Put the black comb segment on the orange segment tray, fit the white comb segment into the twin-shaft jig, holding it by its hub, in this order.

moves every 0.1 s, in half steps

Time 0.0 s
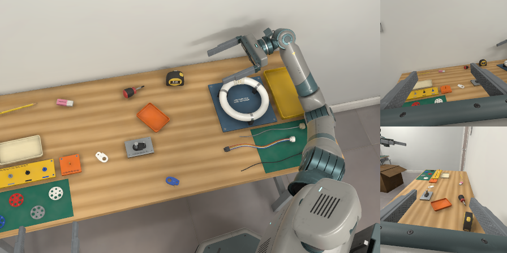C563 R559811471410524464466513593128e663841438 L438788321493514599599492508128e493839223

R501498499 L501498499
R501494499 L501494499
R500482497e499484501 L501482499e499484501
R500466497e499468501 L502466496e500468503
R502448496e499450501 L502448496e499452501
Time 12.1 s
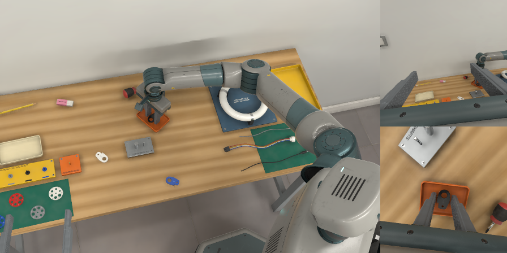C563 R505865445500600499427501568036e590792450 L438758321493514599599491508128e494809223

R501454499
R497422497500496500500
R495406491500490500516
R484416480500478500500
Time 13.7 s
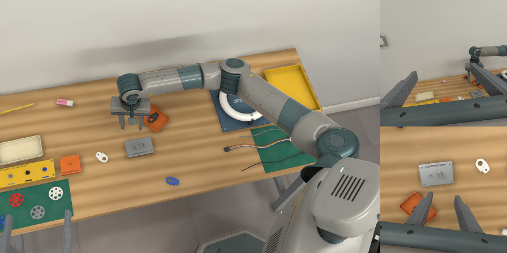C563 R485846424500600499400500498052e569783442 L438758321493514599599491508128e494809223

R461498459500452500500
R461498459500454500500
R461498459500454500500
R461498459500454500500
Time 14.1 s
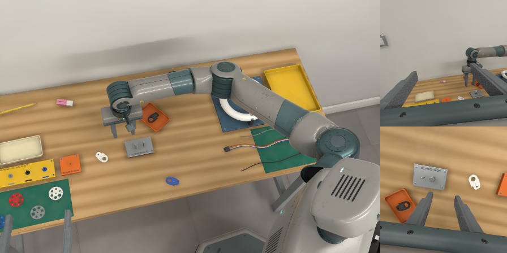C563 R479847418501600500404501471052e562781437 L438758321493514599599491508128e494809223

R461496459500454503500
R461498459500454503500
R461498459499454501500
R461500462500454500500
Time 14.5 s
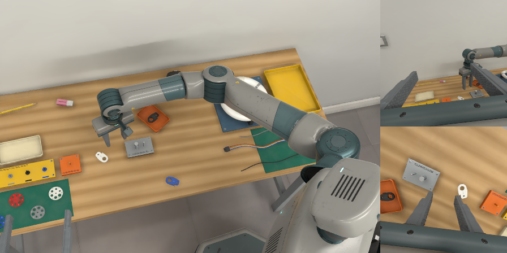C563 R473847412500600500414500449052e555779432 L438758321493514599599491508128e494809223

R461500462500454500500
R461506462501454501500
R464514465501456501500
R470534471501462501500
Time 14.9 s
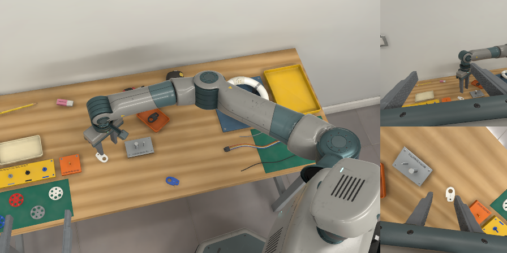C563 R465848405501600500433500426052e548777425 L438758321493514599599491508128e494809223

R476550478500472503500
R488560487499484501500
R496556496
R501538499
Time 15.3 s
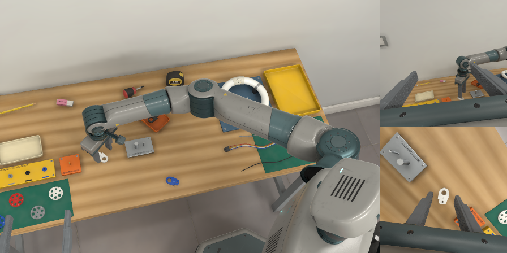C563 R462857402501600499442500418052e545781419 L438758321493514599599491508128e494809223

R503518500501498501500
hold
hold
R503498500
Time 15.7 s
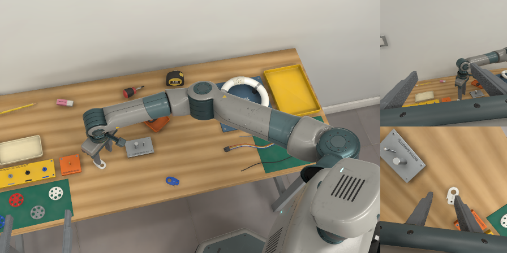C563 R462859402500600500443500418052e545782419 L438758321493513599599491508128e494809223

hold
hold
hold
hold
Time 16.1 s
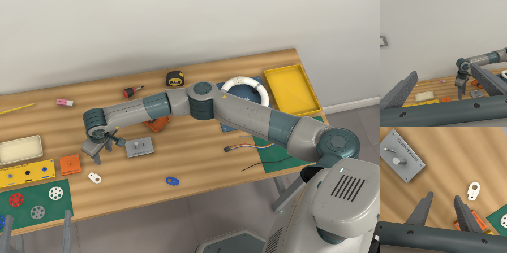C563 R462859402500600500443500418052e545782418 L438758321493513599599491508128e494809223

hold
hold
R498498477
R493498455499496501500
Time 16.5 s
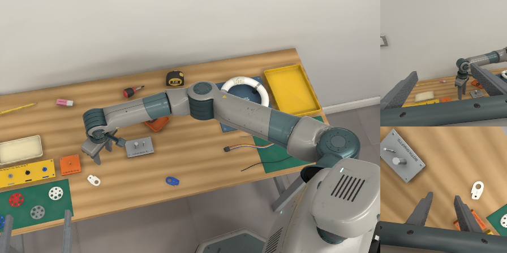C563 R461859401500600500443500418052e545782418 L438758321493513599599491508128e494809223

R489496439
R490496440500494500500e478508460
R494496459
hold
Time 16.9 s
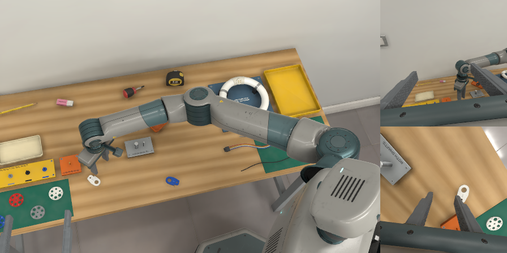C563 R459859391500600500445500416052e542783413 L438758321493513599599491508128e494809223

hold
hold
hold
hold
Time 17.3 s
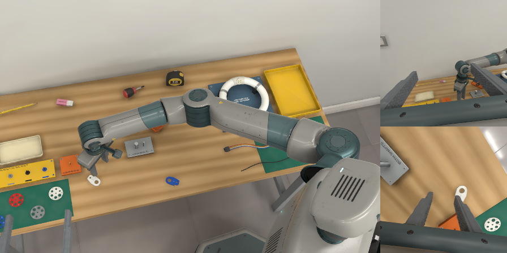C563 R459859391500600500446500416052e542783413 L438758321493514599599491508128e494809223

R500498486
R497500470
R493500452499502501500
R490498443
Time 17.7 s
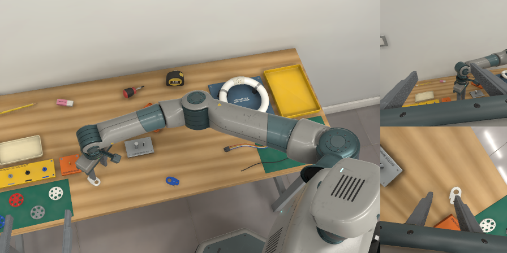C563 R458859386500600500445500416052e540783410 L438758321493513599599491508128e494809223

R490498446500504500500
R493498457
R498498474
hold
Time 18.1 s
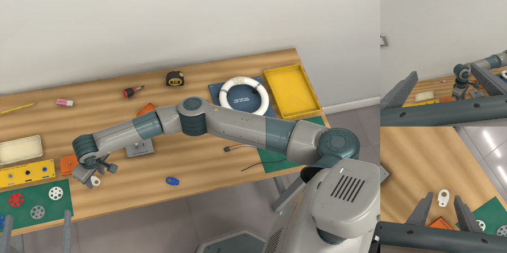C563 R457859379500600500444500417052e538783405 L437758321493513599599491508128e494809223

hold
hold
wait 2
R506514497500500503488
R507530496
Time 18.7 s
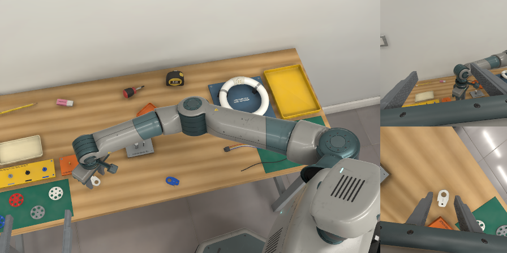C563 R457860379500600500444500417043e538783405 L438758321493513599599491508128e494809223

R509536497
R506530497
R504516499
hold
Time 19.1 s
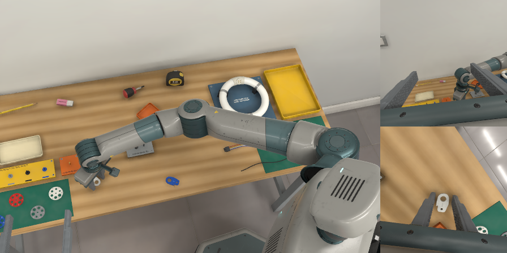C563 R457865378499600500444499417040e539786405 L438758321493514599599491508128e494809223

hold
hold
R503498500500500500460
hold
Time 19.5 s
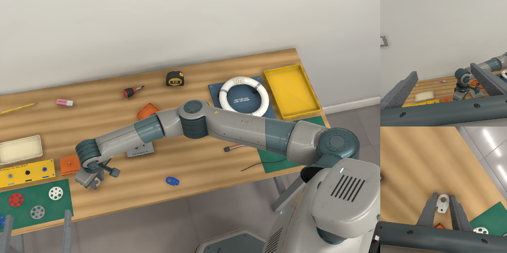C563 R457866378499600500444499417028e539786405 L438758321493514599599491508128e494809223

hold
hold
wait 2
R503472500
R504446502
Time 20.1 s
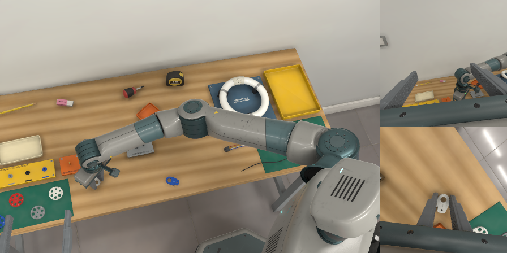C563 R457864378499600500444500417028e539786405 L438758321493513599599491508128e494809223

R506416506500506500500
R510406507500514500500
R515418513499526499500
R522442515499536499500e508488523
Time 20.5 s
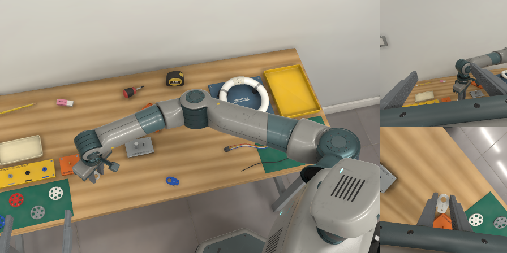C563 R459850379499600500437499423028e539780410 L438758321493513599599491508128e494809223

R525464520499542499500
R526478522500546500500
R528486523500548500500
R528492523500550500500
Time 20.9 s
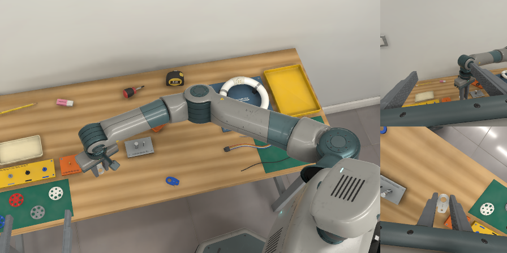C563 R462847383499600500418499442028e542780415 L438758321493513599599491508128e494809223

R528496523500550500500
R528498523500550500500
R528498523500550500500
R528498523499548499500
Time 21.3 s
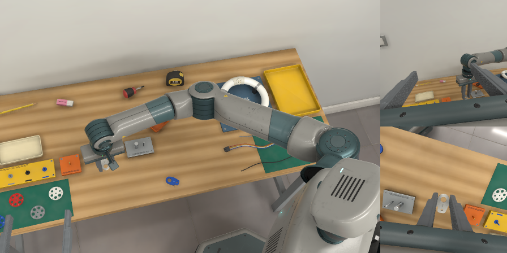C563 R467847387499600500405499468028e545782419 L438758321493513599599491508128e494809223

R526498525499548499500
R526498525499548499500e518518513
R525498526500550500500
R526498525500550500500
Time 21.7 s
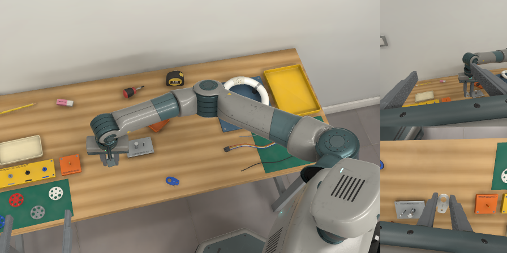C563 R470847391500600500400500496028e549785422 L438758321493513599599491508128e494809223

R526498525501550499500
R528498526501550499500
R526498528500548500500
R526498528500548500500
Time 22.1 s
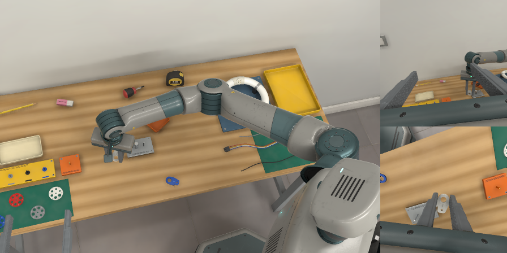C563 R474846395500600500403500524028e553787426 L438758321493513599599491508128e493809223

R526500528500548500500
R526500528500550500500
R526498528500550500500
R528498529500550500500
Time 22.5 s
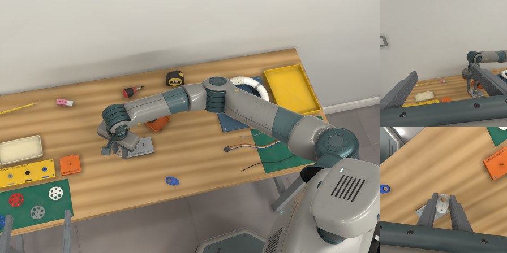C563 R478846399500600500414500551028e557789429 L438758321493513599599491508128e493809223

R528498529500550500500e524518510
R528498529500548500500
R528498529500548500500
R528500529501548499500e521502519
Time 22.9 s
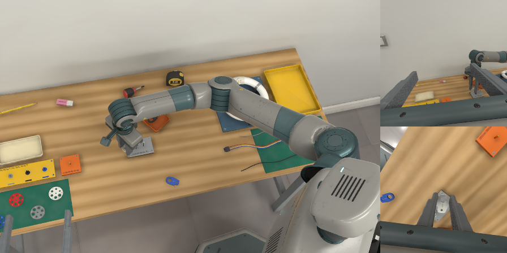C563 R482847404500600500431500573028e562792431 L438758321493513599599491508128e494809223

R528498529501550499500e521492525
R527498532500550500500e522492526
R529498530500550500500
R529502528500546500500
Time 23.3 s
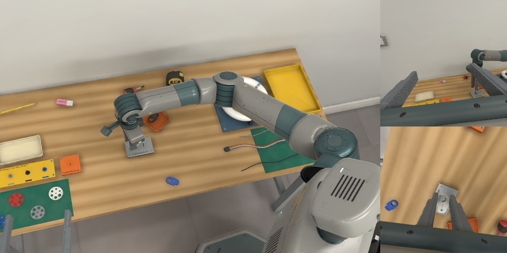C563 R487847409500600500455500589028e566791436 L438758321493514599599491508128e493809223

R525504523500540500500
R519508520500532500500
R515516516500524500500
R512526510500516500500
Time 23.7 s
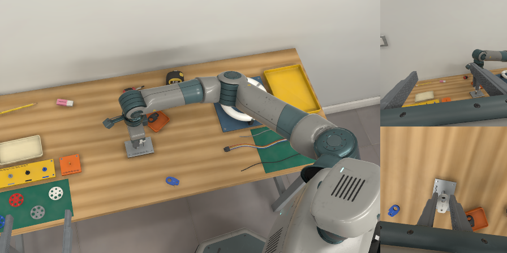C563 R490849412501600500472500596028e569793437 L438758321493514599599491508128e493809223

R508530506500510500500
R504526502
R503516500
hold
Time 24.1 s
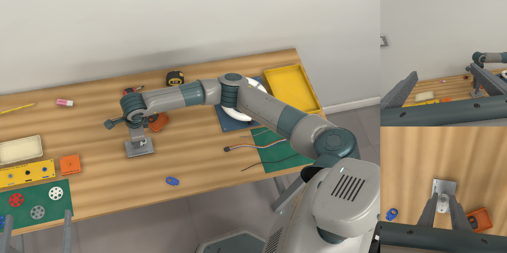C563 R490853413501600500475500597028e571795437 L438758321493514599599491508128e493809223

hold
hold
R503500500
R503502500
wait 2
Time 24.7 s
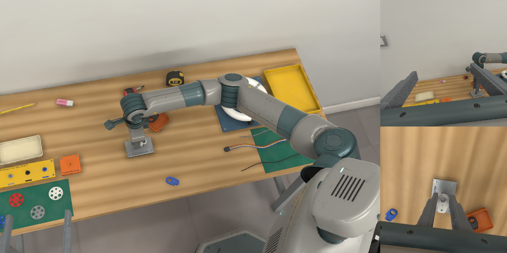C563 R490853413501600500475500597028e571795437 L438758321493514599599491508128e493809223

R500500500
hold
hold
hold
R503500500
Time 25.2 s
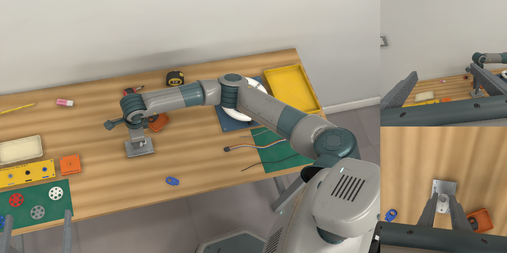C563 R490854413501600500475500597028e571795437 L438758321493514599599491508128e493809223

R503504500
R503508500
R503508500
R503506500
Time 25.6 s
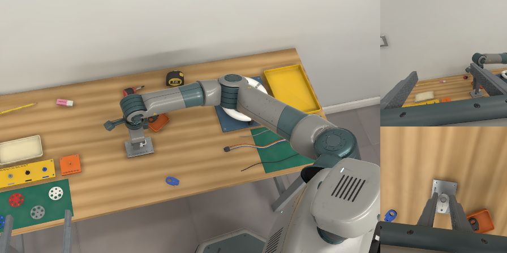C563 R490855413501600500475500597028e571796437 L438758321493513599599491508128e493809223

hold
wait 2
R503508500
R503518500
R503526500
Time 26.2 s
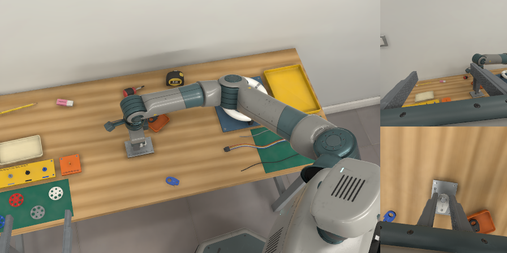C563 R490856413501600500475500597028e571797436 L438758321493513599599491508128e493809223

R503526500
R503526500
R503524500
R501520501
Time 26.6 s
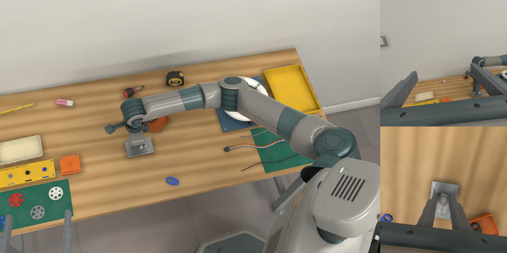C563 R490861413501600500475500597028e572798435 L438758321493514599599491508128e493809223

R501514501
R501508501
hold
hold
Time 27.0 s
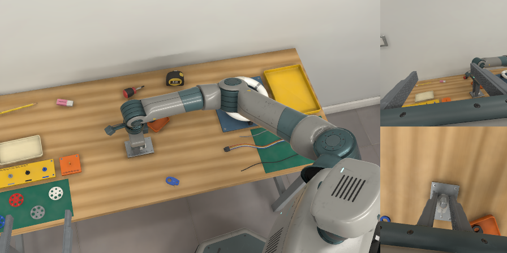C563 R490863413501600500475500597028e572799435 L438758321493513599599492508128e493809223

hold
R503502500500500500514
hold
hold
hold
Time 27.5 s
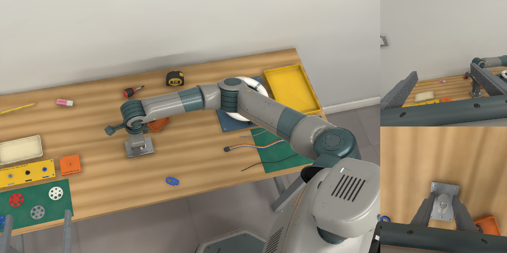C563 R490863413501600500475500597042e571799435 L438758321493514599599491508128e493809223

R503488500
R507468499
R511440497501500504528
R517420495504500510500
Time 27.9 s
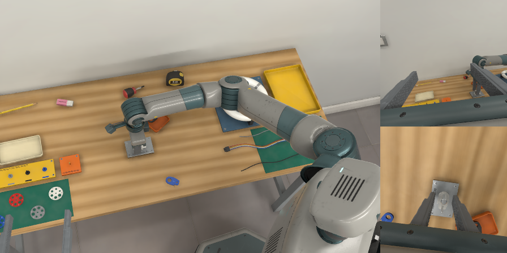C563 R491858412500600501475499597057e572798436 L437758321493513599599491508128e493809223

R523418492507500519500
R530426491511500529500
R533436491515500536500e563506534
R536444488516500540500
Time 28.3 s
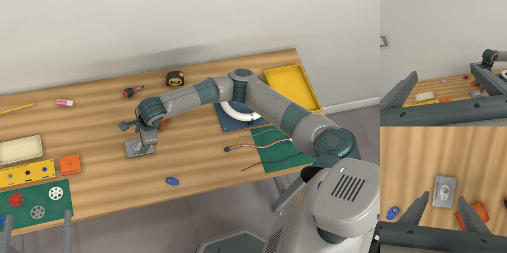C563 R495845411483598508476488596070e579796443 L438758321493513599599491508128e493809223

R537448487515500541500
R536450485516500543500
R534452487515500541500
R534454487516500540500
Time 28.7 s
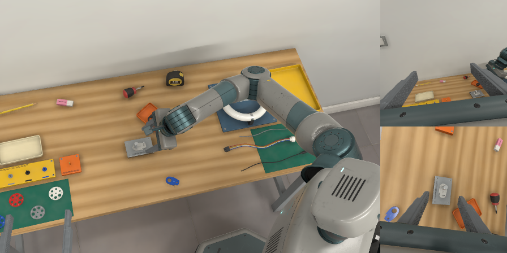C563 R501837409460590516481474595070e591798447 L438758321493513599599491508128e494809223

R530458488515500536500
R524468491511500529500
R516478493507500519500
R510488496
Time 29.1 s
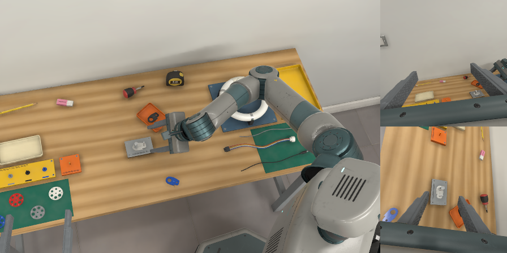C563 R504832407447582522486466593070e599800449 L438758321493514599599491508128e493809223

R506494497501500504500
hold
hold
hold
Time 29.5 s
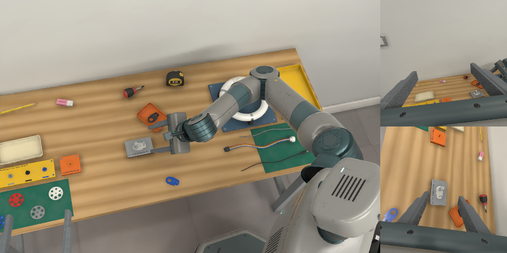C563 R505832407446581522486465593070e600800449 L438758321493514599599491508128e493809223

hold
hold
hold
hold
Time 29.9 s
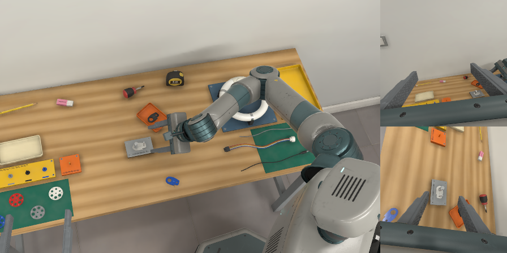C563 R505832407446581522486466593070e600800449 L438758321493514599599491508128e493809223

hold
hold
hold
hold
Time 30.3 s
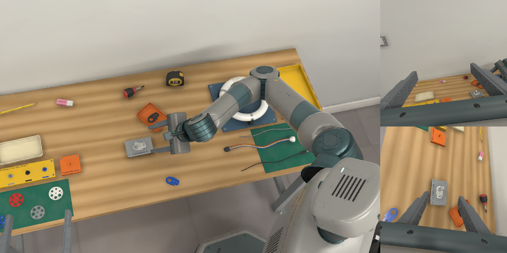C563 R505832407446581522486466593070e600800449 L438758321493514599599491508128e493809223

done
